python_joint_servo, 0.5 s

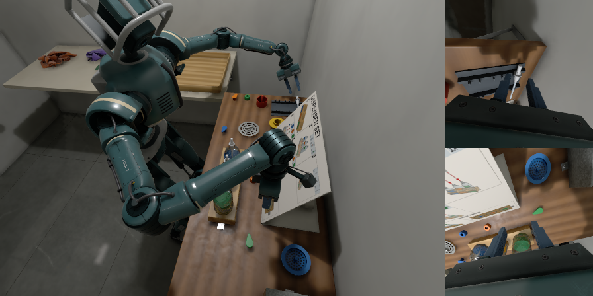R joints 91 54 -77 88 -90 104 39, 499 -318 1051, 0 1 -100, -8 -100 -1, 52. L joints 74 57 -81 62 -70 55 -100, 618 387 919, 43 -40 -81, 88 1 47, 34. Torso joints 402. Base. Camera 458 -644 1624, -15 64 -76, 98 17 -5
right.servo_j([1.588, 0.942, -1.338, 1.543, -1.562, 1.812, 0.682])
right.gripper.move(0.052)
left.servo_j([1.291, 0.991, -1.411, 1.087, -1.216, 0.960, -1.745])
left.gripper.move(0.034)
torso.move(0.402)
base.move(0.000, 0.000, 0.000)

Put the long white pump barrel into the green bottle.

right.servo_j([1.589, 0.943, -1.338, 1.546, -1.561, 1.812, 0.683])
left.servo_j([1.230, 0.876, -1.395, 0.921, -1.190, 0.927, -1.840])
